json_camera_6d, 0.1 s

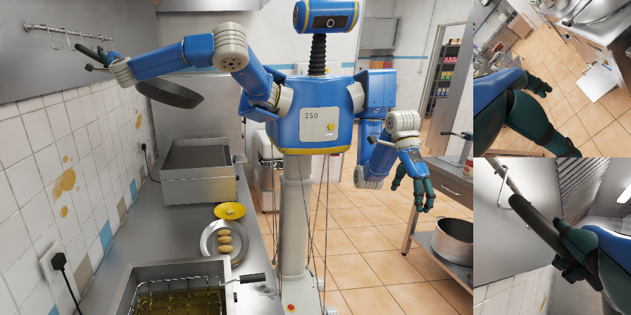R -470 -304 927, -69 25 68, 2 -93 36, 0, tips 56 102 76, 22 37 72, 6 33 62. L 492 114 750, 3 93 37, -8 -36 93, 96, tips 15 12 123, 21 -106 124, 4 -106 125. Base. Camera 793, -2 -93 -37
{"right": {"position": [-0.470, -0.304, 0.927], "rotation": [-0.725, -0.265, -0.635, 0.024, -0.932, 0.362], "gripper": 0.000, "thumb": [0.056, 0.102, 0.076], "index": [0.022, 0.037, 0.072], "middle": [0.006, 0.033, 0.062]}, "left": {"position": [0.492, 0.114, 0.750], "rotation": [-0.997, 0.054, -0.061, -0.077, -0.365, 0.928], "gripper": 0.096, "thumb": [0.015, 0.012, 0.123], "index": [0.021, -0.106, 0.124], "middle": [0.004, -0.106, 0.125]}, "base": [0.000, 0.000, 0.000]}

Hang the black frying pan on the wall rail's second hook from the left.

{"right": {"position": [-0.480, -0.298, 0.928], "rotation": [-0.672, -0.332, -0.662, 0.088, -0.923, 0.373], "gripper": 0.000, "thumb": [0.065, 0.095, 0.080], "index": [0.022, 0.038, 0.067], "middle": [0.005, 0.038, 0.056]}, "left": {"position": [0.493, 0.114, 0.750], "rotation": [-0.997, 0.052, -0.062, -0.077, -0.364, 0.928], "gripper": 0.096, "thumb": [0.015, 0.012, 0.123], "index": [0.021, -0.106, 0.124], "middle": [0.004, -0.106, 0.125]}, "base": [0.000, 0.000, 0.000]}
